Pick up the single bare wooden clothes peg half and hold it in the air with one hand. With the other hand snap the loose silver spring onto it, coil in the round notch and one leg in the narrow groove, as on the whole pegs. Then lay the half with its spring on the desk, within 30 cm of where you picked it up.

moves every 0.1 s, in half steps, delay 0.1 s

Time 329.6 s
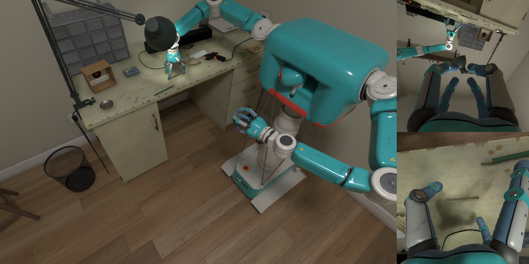C550 R465682525500600500405500530087t500447624i596500609m500548623r404500609e523602560 L542648401433506574467587462027t500521623i521500623m500480623r479500623e637636321

R494502479501520502500t500508500m500488491
R494504477501522502500t500508499m500488490
R495504476500524500500t500508497m500489493
R495504474500526500500t500508494m500489496
R494504472500526500500t500510491m500490498
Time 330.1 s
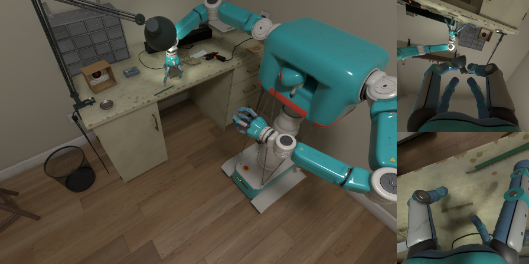C550 R463683519500600501413500549057t500459622i596500609m500529612r404500609e520606557 L542648401433506574467587462027t500521623i521500623m500480623r479500623e637636321

R494506472500526500500t500512490m500491499
R495506474501526502500t500511493
R495504474501526502500t500508497m500495500
R495504474498524501500t500506499m500496500
R495504474498524501500t500505500
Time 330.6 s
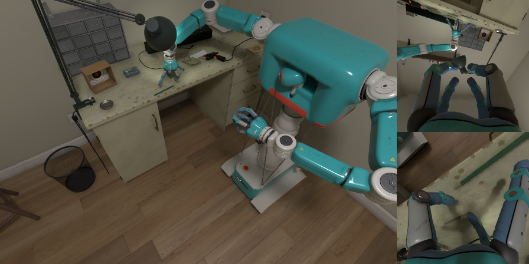C550 R461685511500600501428500569031t500474611i596500609m500519611r404500609e516610553 L542648401433506574467587462027t500521623i521500623m500480623r479500623e637636321

R495502476500522500500t500504500
R496502478500520500500t500506500
R495504481501520502500
R496504482501518502500t500500499m500499500
R496502484500516500500t500502498i499500501m500495497r501500500
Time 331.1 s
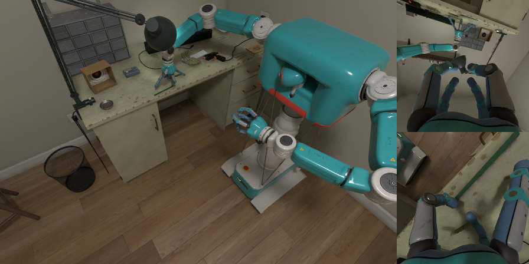C550 R460687505500600500442500582022t500481611i596500609m500517611r404500609e514613550 L542648401433506574467587462027t500521623i521500623m500480623r479500623e637636321

R498500488500512500500t500500499i501500500m500499500r500500499
R499500492500510500500t500504499i498500501m500495497r501500500
R500498494t500501501i499500500m500503501r498500498
R500498496500504500500i501500499r498500498
Ri502500498r498500498
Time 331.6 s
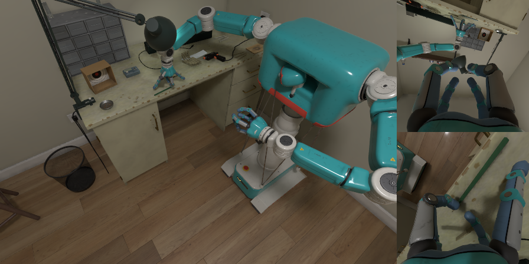C550 R459687502500600500452500588017t500483610i593500612m500514610r408500612e512614547 L542648401433506574467587462027t500521623i521500623m500480623r479500623e637636321

Rt500500501i502500498m500502501
Ri503500497r496500496
hold
Ri503500497
Ri503500497
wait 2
R504506500
R508514499
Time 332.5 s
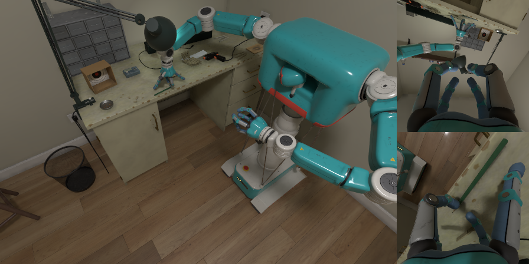C550 R459688502500600501452500588020t500483611i592500612m500517611r408500612e512615547 L542648401433506574467587462027t500521623i521500623m500480623r479500623e637636321

R508516499
R504512500
hold
hold
hold
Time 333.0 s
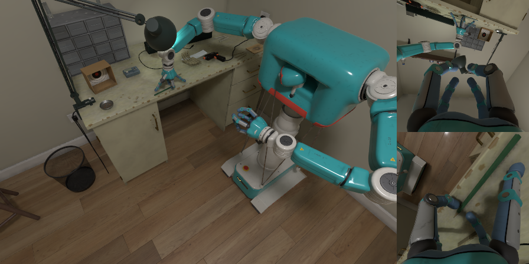C550 R460691502500600501452500588020t500483611i592500612m500517611r408500612e512616547 L542648401433506574467587462027t500521623i521500623m500480623r479500623e637636321

R501500502
R501504502
R503506501
R502504499e499496498
R502504499
R500502500i503500497
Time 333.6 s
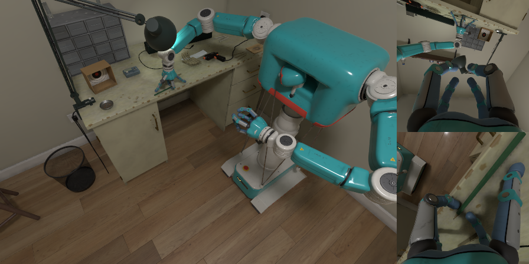C550 R460693502500600501452500588020t500483611i592500612m500517611r408500612e512616547 L542648401433506574467587462027t500521623i521500623m500480623r479500623e637636321

R501506502
R501506502i504500497
R501498502
R501496502i504500496r496500496
Ri504500496
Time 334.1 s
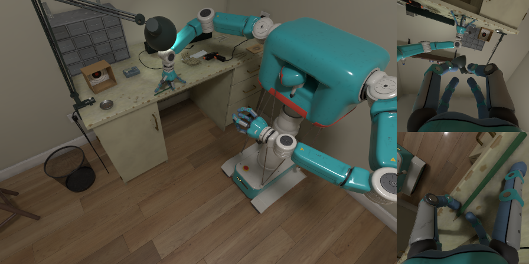C550 R460693502500600500452500588020t500483611i594500611m500517611r408500612e512616547 L542648401433506574467587462027t500521623i521500623m500480623r479500623e637636321

hold
Ri502500498r498500498
hold
Rt500504500m500496500r496500496
Rt500505500
Rt500505500m500495500
Rt500505500m500495500
Rt500505500m500495500
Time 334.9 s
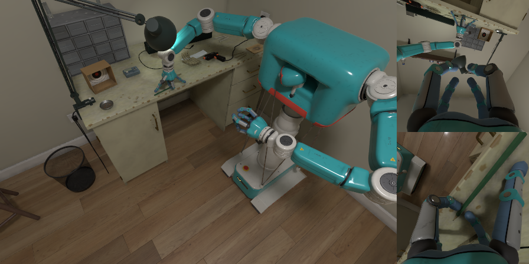C550 R460693502500600501452500588011t500488611i594500611m500513611r408500612e512616547 L542648401433506574467587462027t500521623i521500623m500480623r479500623e637636321

Rt500505500m500495500
Rt500505500m500495500
Rt500501499m500498499r496500497
R501500502t500503497i501500500m500495496r498500498
Ri498500502m500494495r502500501
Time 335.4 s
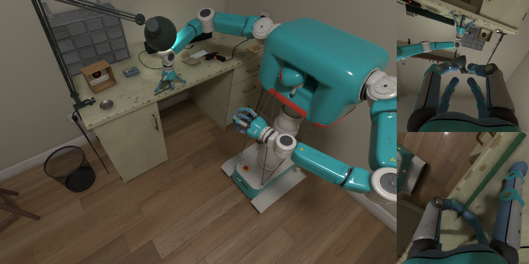C550 R460693502500600501452500588004t500492612i594500611m500510612r407500612e512616547 L542648401433506574467587462027t500521623i521500623m500480623r479500623e637636321

R503500501t500505497i496500503m500493496r505500504
R503500501i495500504r505500504
Rt500504498i495500504r505500504
Ri495500504r505500504
hold
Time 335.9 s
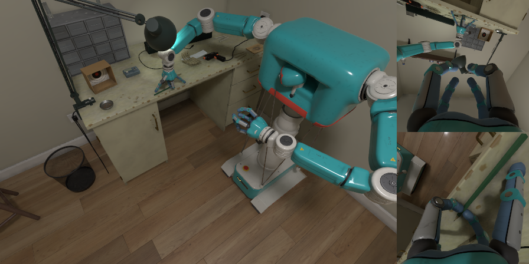C550 R460693502500600500452500588003t500493611i592500612m500509611r410500614e512616547 L542648401433506574467587462027t500521623i521500623m500480623r479500623e637636321

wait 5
R501500502
hold
hold
hold
R501494502t500506496m500491493r502500501
R503488501t500508494i496500503m500487490
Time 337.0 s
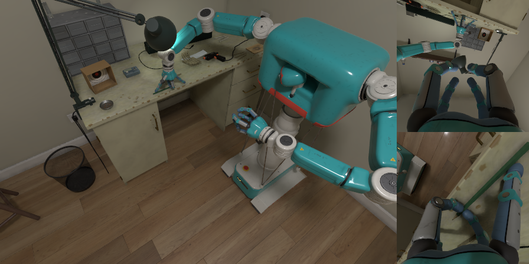C550 R460693502500600501452500588002t500493611i590500614m500508611r412500616e512616547 L542648401433506574467587462027t500521623i521500623m500480623r479500623e637636321

R502486499i496500503m500487489r502500501
R500484500t500509493i496500502m500486489
R500486500i497500502r499500499
hold
Ri496500503
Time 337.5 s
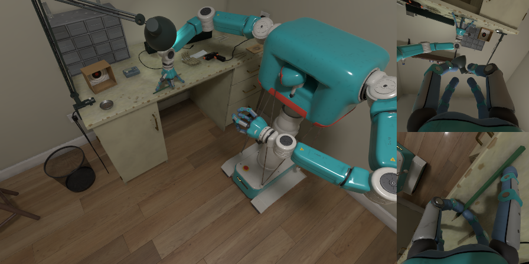C550 R460690502500600501452500588002t500493611i586500617m500508611r419500620e512615547 L542648401433506574467587462027t500521623i521500623m500480623r479500623e637636321

R501496502
Ri498500501
Ri500500499
hold
hold
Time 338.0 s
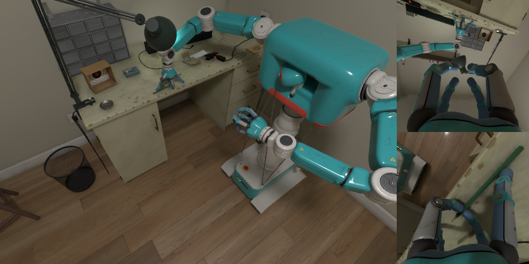C550 R460690502500600501452500588002t500493612i582500619m500508611r419500620e512614548 L542648401433506574467587462027t500521623i521500623m500480623r479500623e637636321

R507494506
R514488514
R524480525
R531474533
R534472534
